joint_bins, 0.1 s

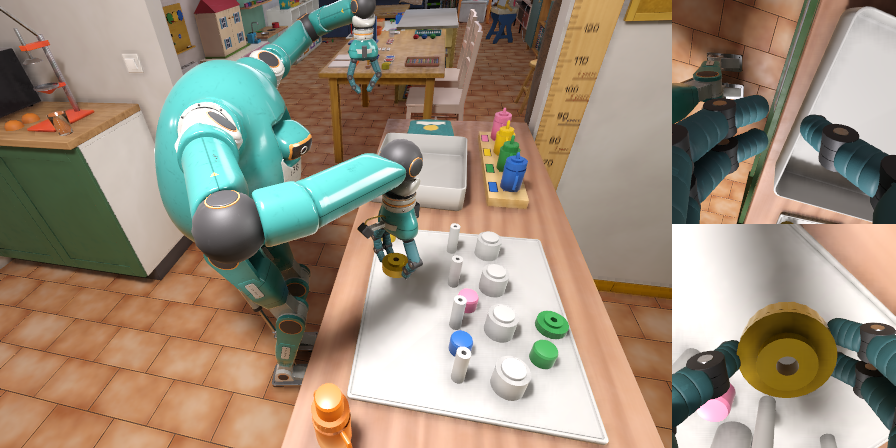R joints 61 86 -49 115 -88 88 101, 402 -346 949, 1 0 -100, -56 83 -1, 47, tips 0 -31 144, 12 32 146, -12 32 146. L joints 69 94 -32 123 -67 105 57, 333 328 1097, -1 0 -100, 100 8 -1, 19, tips 0 19 145, 12 -17 147, -12 -17 147. Torso joints 475. Base. Camera 349 -894 1475, -9 79 -61, 100 7 -6

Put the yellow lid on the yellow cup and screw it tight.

129 127 128 128 128 129 129 65 128 128 128 128 128 128 128 128 128 127 128 128 127 128 128 127 37 128 128 128 128 128 128 128 128 128 128 129 131 131
